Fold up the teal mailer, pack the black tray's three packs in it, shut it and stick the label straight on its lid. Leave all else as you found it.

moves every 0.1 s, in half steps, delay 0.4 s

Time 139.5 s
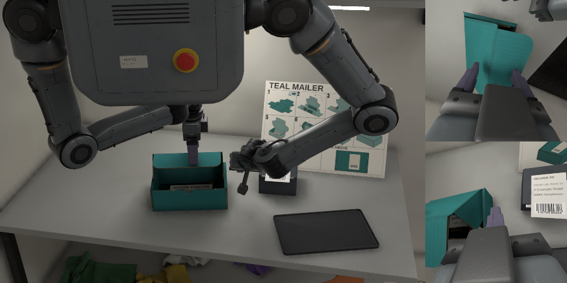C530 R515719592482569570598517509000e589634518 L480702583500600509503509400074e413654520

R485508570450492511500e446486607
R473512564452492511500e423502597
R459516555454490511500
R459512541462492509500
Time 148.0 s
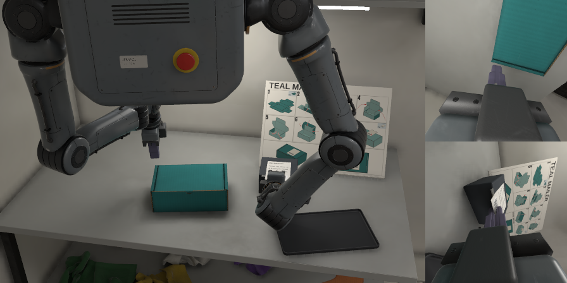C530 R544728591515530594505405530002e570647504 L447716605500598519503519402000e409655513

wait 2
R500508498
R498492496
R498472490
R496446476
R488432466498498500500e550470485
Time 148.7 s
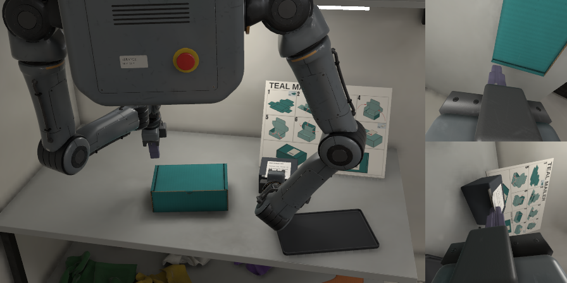C530 R544727591515529595505404529000e569647503 L447716605500598519503519402000e409655513

R460440471500496500500e522484480 L500500500
R430458481500496500500e484506474
R406480491500494500500
R398494501502492500500
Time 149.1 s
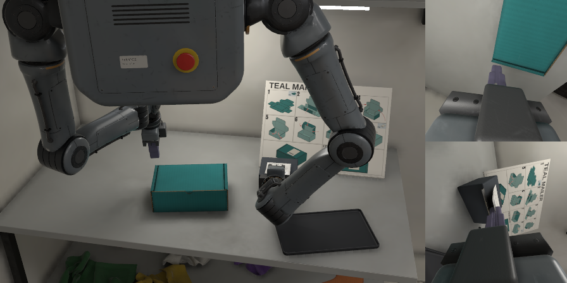C530 R543721588515531594505405531000e575644501 L447716605500598519503519402000e409655513

R396500507502492500500
R396502507500492500500
R396502505500492500500
R396500505500492500500
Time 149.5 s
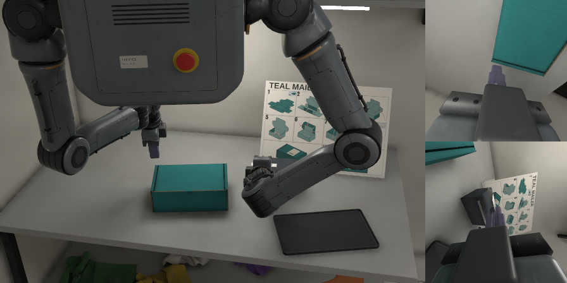C530 R529711584511532594504405532000e575644497 L447716605500598519503519402000e409655513

R396500505500492500500e430520515
R396502505500492500500e426516517
R396502505500492500500e424512513
R404502503500494500500e428510509
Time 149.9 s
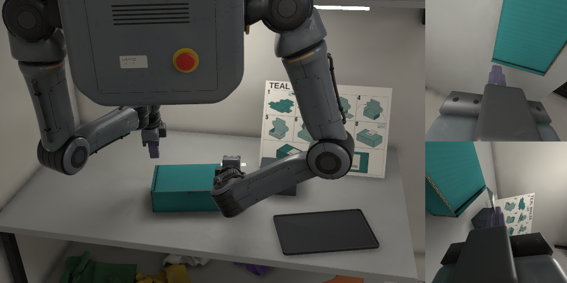C530 R506712585506531595502405531000e560650498 L447716605500598519503519402000e409655513

R442500501500496500500e456506505
R482500500
R502500500
hold
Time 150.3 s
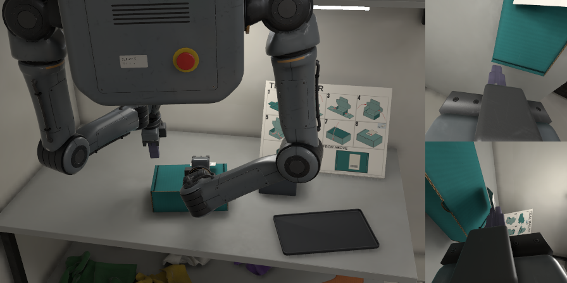C530 R483712586500531595500405531000e543654501 L447716605500598519503519402000e409654513

R500502500 L506500500
R502516502 L546502499
R502528502 L588502495500502500500
R504534496 L606502494
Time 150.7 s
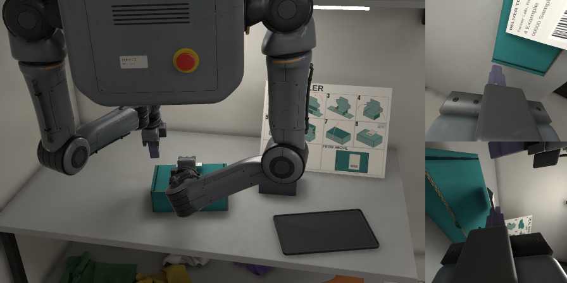C530 R476712586499531595499405531000e538655502 L447716605500598519503519402000e409655513

R502538488 L602508495
R500540484 L580536495
R500536488 L554560497e550492515
R498522492 L526554498
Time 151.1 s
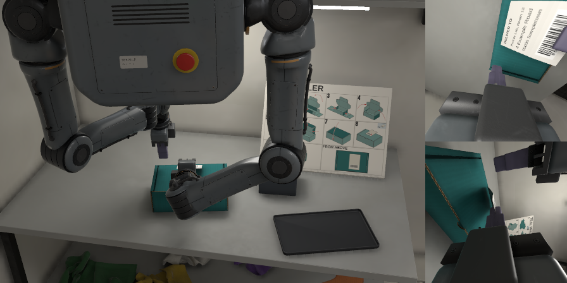C530 R476715586499531595499405531000e536655502 L457716605500598519503519402000e411654517

R500508498498500500513 L510534498
L500516500
hold
L498510498
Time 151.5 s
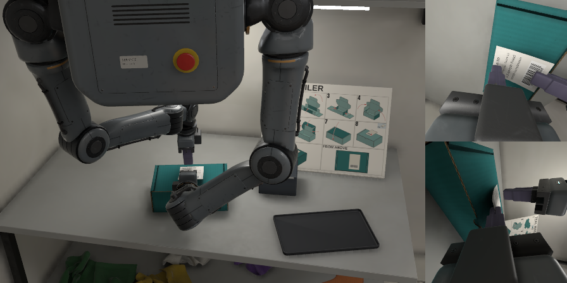C530 R476723584499531595499405531000e530655501 L475723604500598519503519402000e420653524

hold
hold
R500500494
R500498474
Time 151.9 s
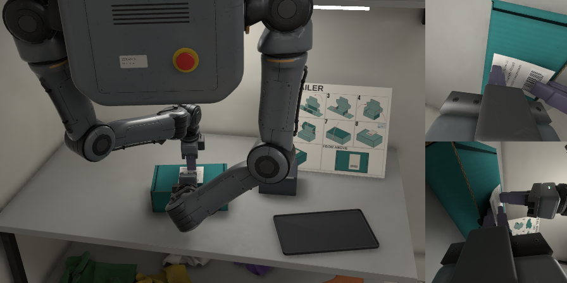C530 R476724584499531595499405531013e530654501 L476727604500598519503519402000e422652524

R501494450
R501484430
R509476426498500500537e525490436 L498508498
R537472451488500500500e565488443 L498494492
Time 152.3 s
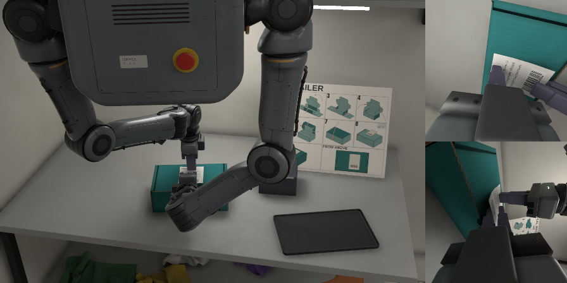C530 R476724583499531595499405531013e530654501 L476727604500598519503519402000e422652524

R566468481478500500500e606486472 L498482484
R580464499472500500500 L503484464
R580464499470500500500 L503496446
R578466493470500500500 L497516458
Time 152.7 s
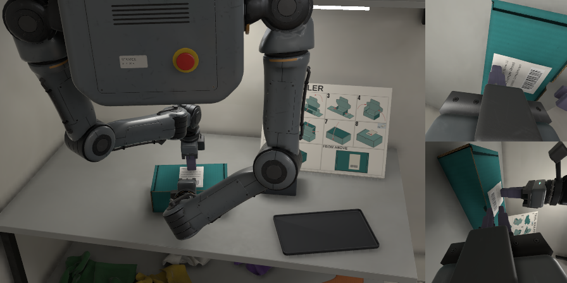C530 R477721570498533595499405533013e534653491 L476727604500598519503519402000e422652524

R578464495470500500500 L500524486
R580464501470500500500 L502516502
R572466499472500500500 L502504500
R544480497484500500500 L500494494
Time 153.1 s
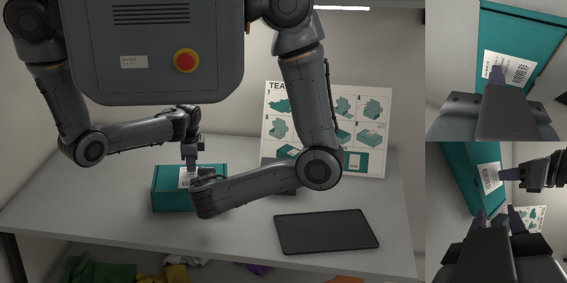C530 R493714567499551586499414551050e557649487 L476725596500598519503519402000e418654519

R514494498 L500482484
L497484460
R498500500500500500500 L499498442
L501516456
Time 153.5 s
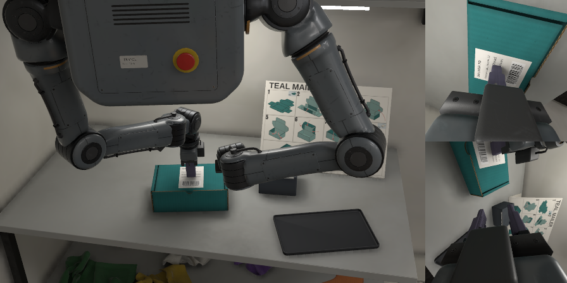C530 R510706566499569572499428569050e577640487 L476727594500598519503519402000e418654518

L502524486
L500516502
L500498502
L494468500
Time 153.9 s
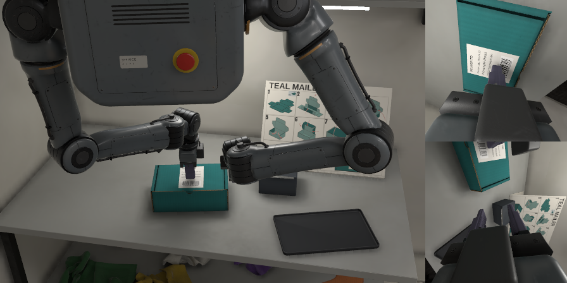C530 R511705566499571570499430571050e579639487 L476725586500598519502519402000e413655514

L486434504500502500540
L460434509500502500540
L434452513500500500540
L420466515500500500540
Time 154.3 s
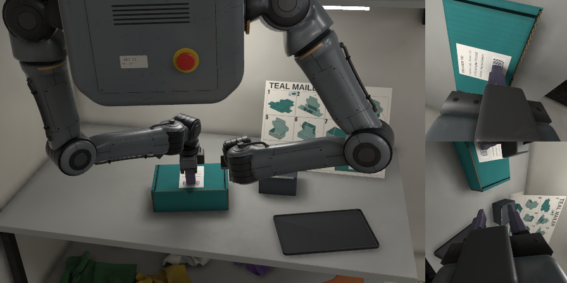C530 R511705566499571571498429571050e579639487 L476727585500598519503519402000e413655513

L416470517500500500540
L416472517500500500529
L416472517
L416472517
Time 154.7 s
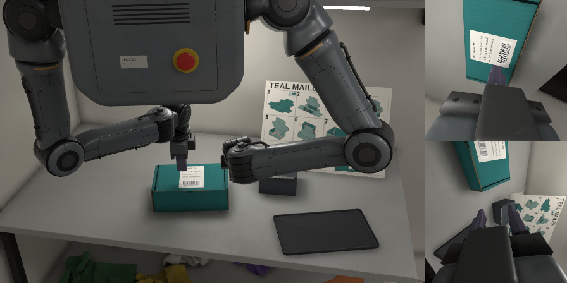C530 R511705566499571571498429571050e579639487 L468715586501598519502519402006e405655512

L422474515
L452486509
hold
L500500502500498502500
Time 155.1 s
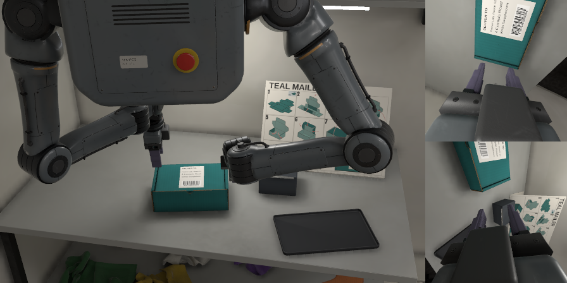C530 R511705566499571571498429571050e579639487 L449708590501598519502519402050e400654503

hold
L500500500
hold
hold
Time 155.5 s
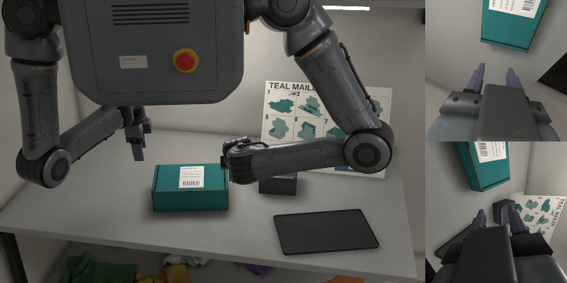C530 R511705566499571571498429571050e579639487 L438705592501598519502519402050e401654499

hold
hold
hold
hold
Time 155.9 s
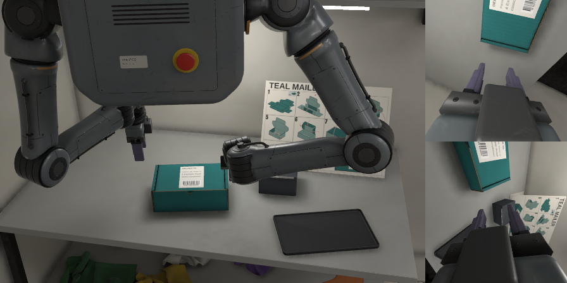C530 R511705566499571571498429571050e579639487 L439705592500598519502519402050e400654500

hold
hold
hold
hold
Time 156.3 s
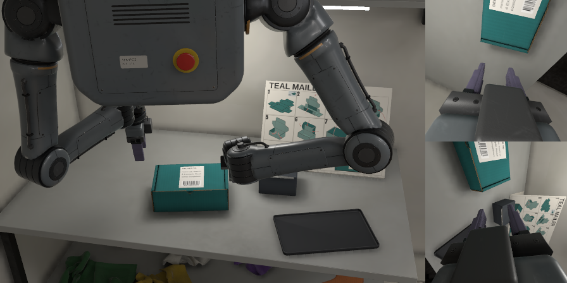C530 R511705566499571571498429571050e579639487 L439705592500598519502519402050e400654500

hold
hold
hold
hold
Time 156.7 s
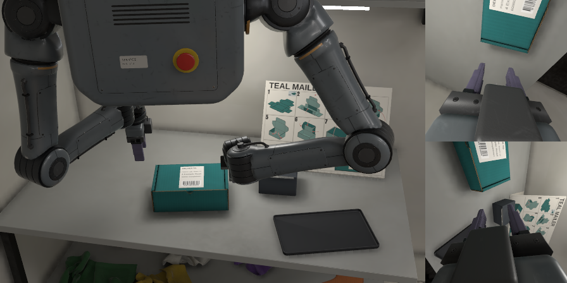C530 R511705566499571571498429571050e579639487 L438705592500598519502519402050e400654500

done
